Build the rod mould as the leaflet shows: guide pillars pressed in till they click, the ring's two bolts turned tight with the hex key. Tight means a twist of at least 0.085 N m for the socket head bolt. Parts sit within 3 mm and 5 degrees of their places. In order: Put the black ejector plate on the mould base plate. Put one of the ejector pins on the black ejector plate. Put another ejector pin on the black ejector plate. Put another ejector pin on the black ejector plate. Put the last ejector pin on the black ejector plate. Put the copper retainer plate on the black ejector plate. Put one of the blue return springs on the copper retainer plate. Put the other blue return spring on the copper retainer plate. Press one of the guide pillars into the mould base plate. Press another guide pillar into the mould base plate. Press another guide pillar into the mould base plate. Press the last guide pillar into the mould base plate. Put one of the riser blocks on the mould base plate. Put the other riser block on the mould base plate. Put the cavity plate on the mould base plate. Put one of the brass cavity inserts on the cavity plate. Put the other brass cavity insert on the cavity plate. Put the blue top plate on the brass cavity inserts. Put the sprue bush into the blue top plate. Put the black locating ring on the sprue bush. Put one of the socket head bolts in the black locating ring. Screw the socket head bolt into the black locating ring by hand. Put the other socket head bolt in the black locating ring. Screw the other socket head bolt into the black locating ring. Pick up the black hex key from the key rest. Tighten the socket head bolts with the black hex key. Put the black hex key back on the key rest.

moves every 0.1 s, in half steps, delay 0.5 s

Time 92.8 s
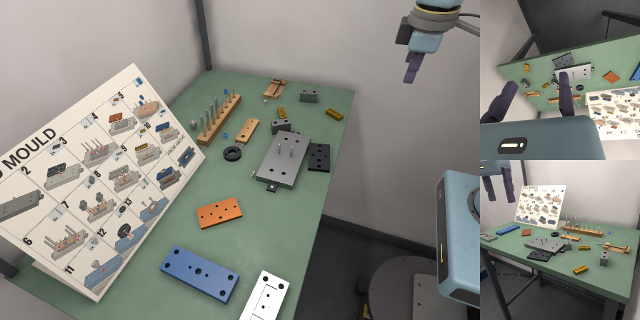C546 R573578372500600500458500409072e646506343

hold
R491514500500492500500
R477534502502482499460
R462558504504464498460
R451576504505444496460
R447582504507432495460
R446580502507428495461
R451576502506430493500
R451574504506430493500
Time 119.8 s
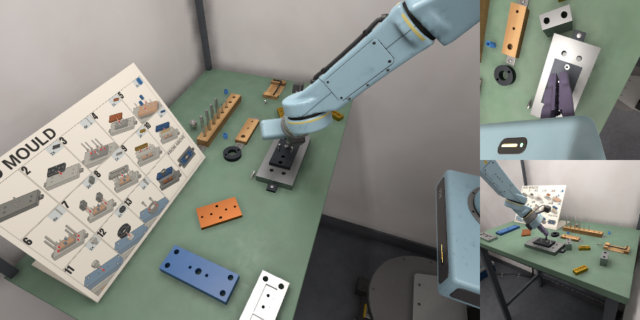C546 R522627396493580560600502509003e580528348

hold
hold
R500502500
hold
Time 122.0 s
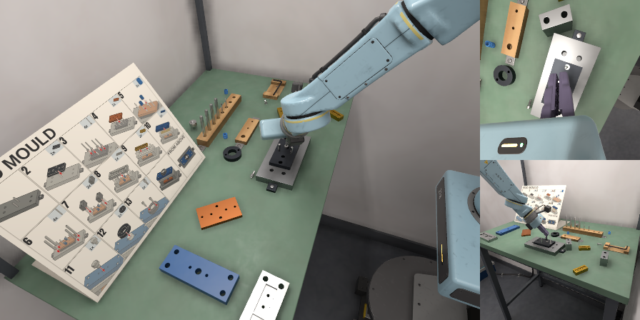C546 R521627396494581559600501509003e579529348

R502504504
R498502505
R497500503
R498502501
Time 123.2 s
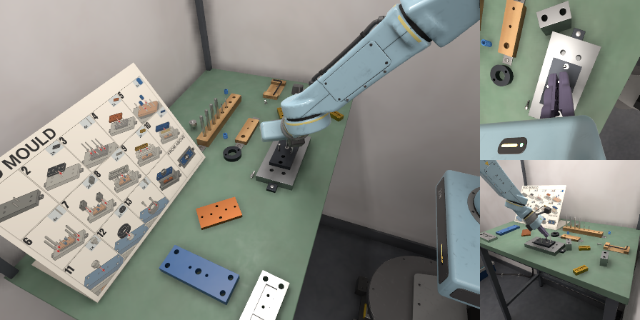C546 R522628395495581559600500509003e579529348

hold
R500500500500500500500
hold
hold
hold
R500500500500500500510
R500500500500500500507
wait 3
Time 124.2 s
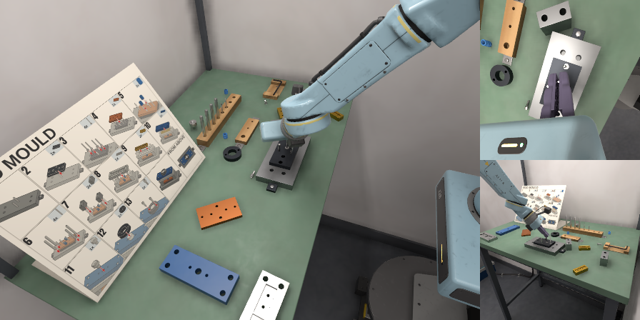C546 R522628395495581559600500509003e579529348

R500484500
R500460500501500502500
R487446515496508511500
R468442536489522520500
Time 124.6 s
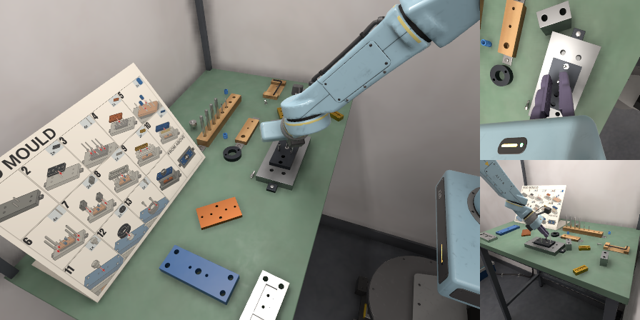C546 R522628395495581559600500509013e579529348

R449460553480538529500
R441482559475550537500
R440498562474556540500
R443500558471556539500
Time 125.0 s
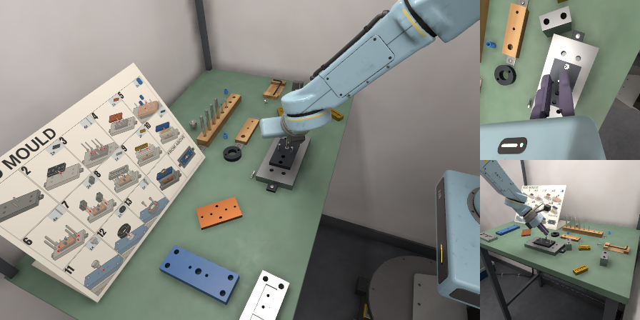C546 R522624395494580559600501509013e581527348

R445502555470558535500
R447502554469560533500
R446502552468560532500
R448502551468560527500
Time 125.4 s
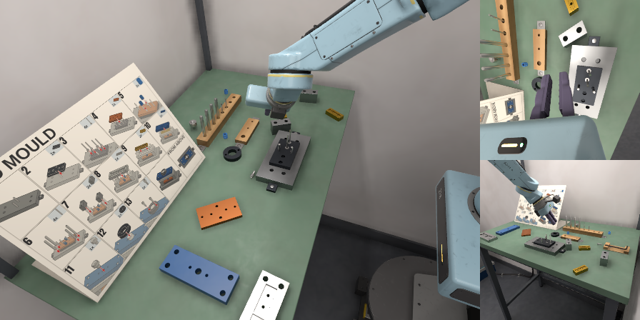C546 R512615406491586550596521480013e581528357

R446506552467562525500
R445508553467562523500
R451512548470552517500
R460518537474540511500
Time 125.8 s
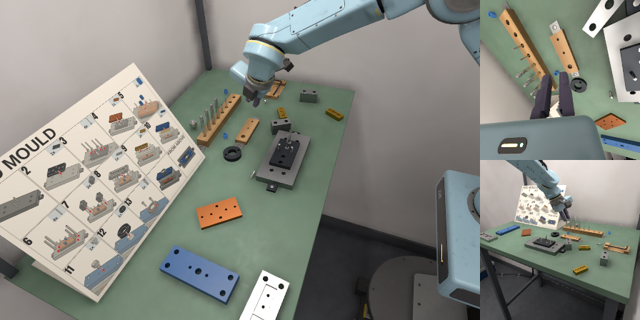C546 R500616418485593535568535436013e576537369

R464522531478536510500
R465526531482534508500
R470546522484528507500
R475564513487520506500
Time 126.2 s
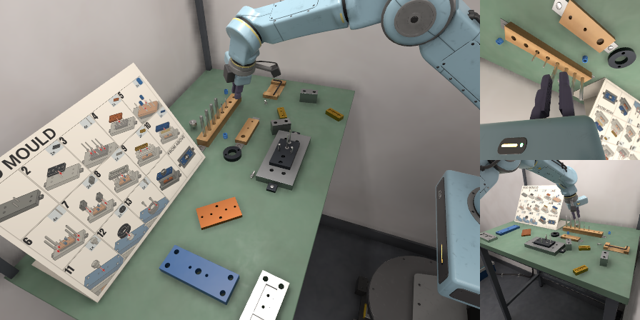C546 R488616430479596519523524406013e568551382

R484556507495512502500
R490540502498504501500
R496520502
R500508504500500500487
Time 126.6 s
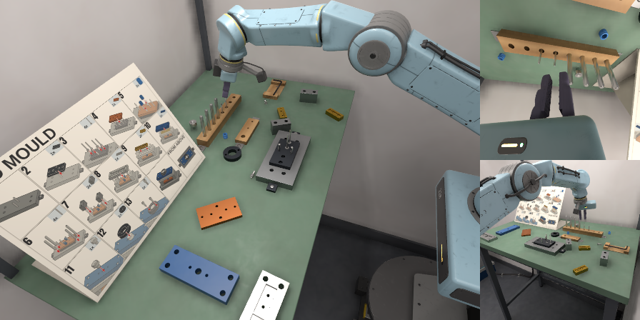C546 R479621437476597509493507401013e561570390

hold
hold
hold
hold
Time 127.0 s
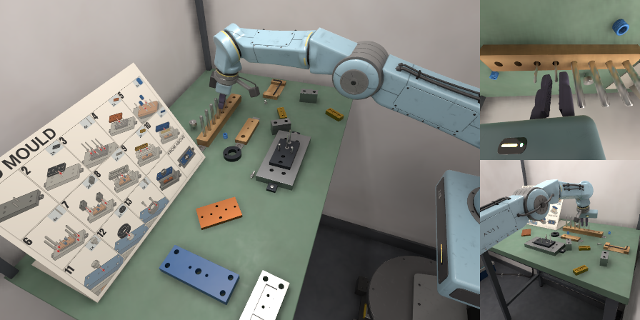C546 R475633439474597505483501401013e558584393

hold
R499482498
R499462498
R503440497
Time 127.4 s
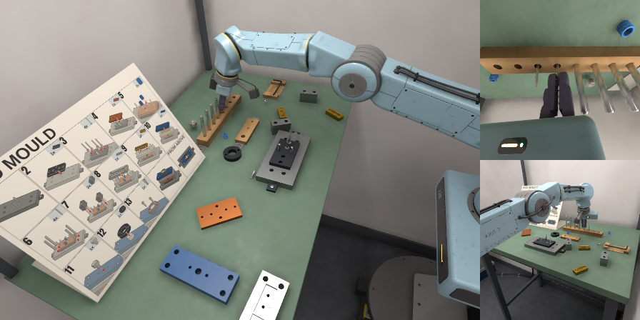C546 R476634440475597506483501402003e558586394

R508428494500498500500
R517430488500492500500
R523438479500486500500
R527446473500484500500
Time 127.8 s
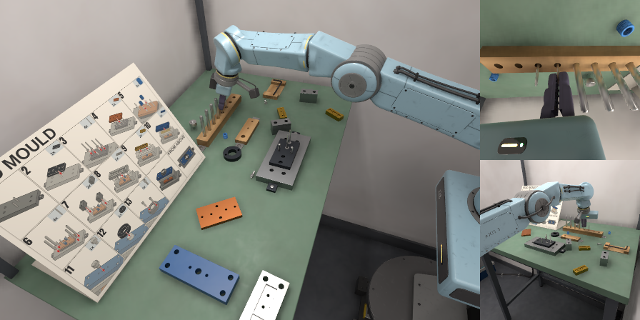C546 R476632440475597506483501402003e558586394

R531458460499470498500
R536472443499452498500
R544482431500442500500
R556490423500436500500
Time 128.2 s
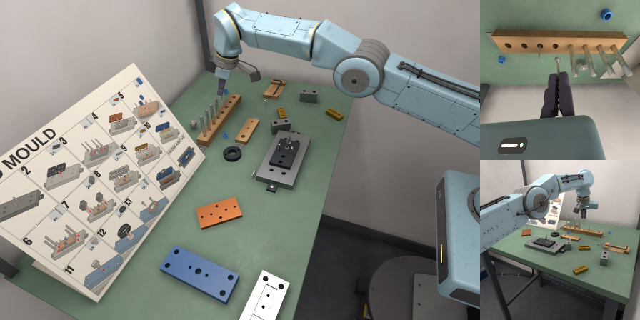C546 R477618438474596505486501401003e559579393

R561496421500434500500
R561500421499434498500
R562500422499434498500
R562502422499434498500
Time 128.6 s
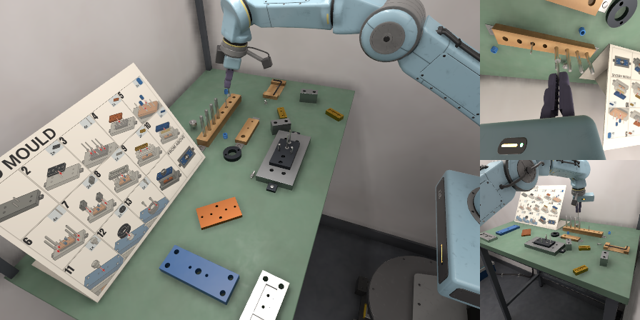C546 R484609429474597498510501400003e567557388

R565506419499432498500
R567514418499434498500
R561532425499438498500
R550558441500446500500
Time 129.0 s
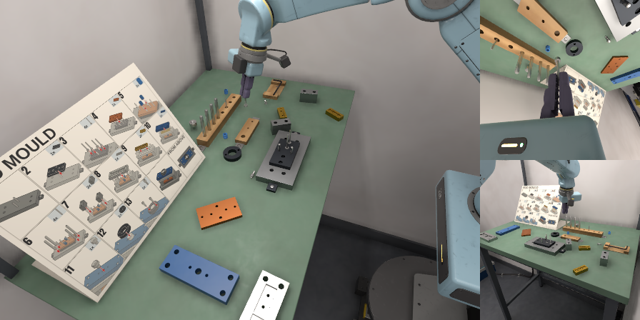C546 R497608412478597487556501417003e580540385

R531574462497464499500
R512572484497484499500
R501554497500496500500
R499528503
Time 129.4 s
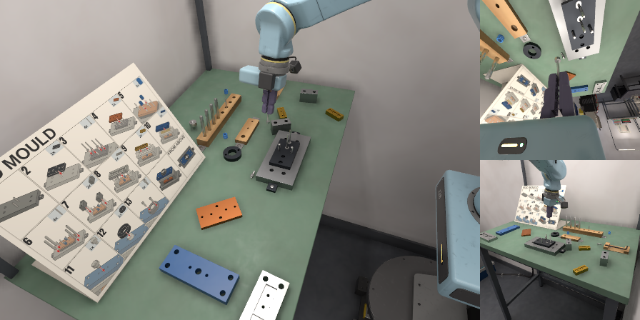C546 R511609394488597478590501456003e589531382

R501508502
hold
R500500500
hold
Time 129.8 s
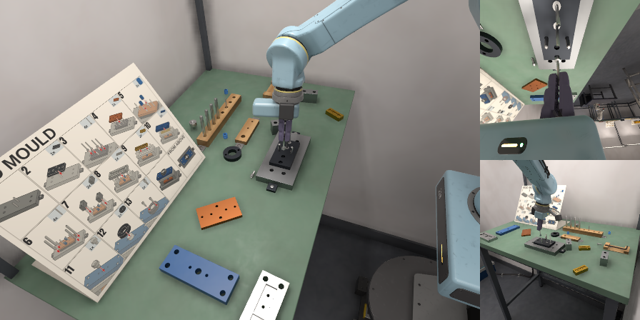C546 R518623385496597475599500483003e589532384

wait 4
R500502500
R500506500
R500508500
R500508500
R500508500
R500508500
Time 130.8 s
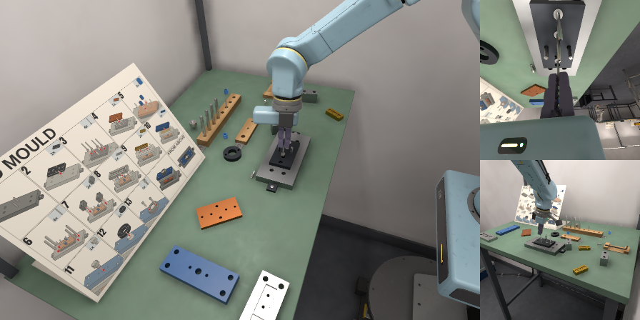C546 R518627385495597475599500483003e588533384

R500508500
R500508500
R500506500
hold
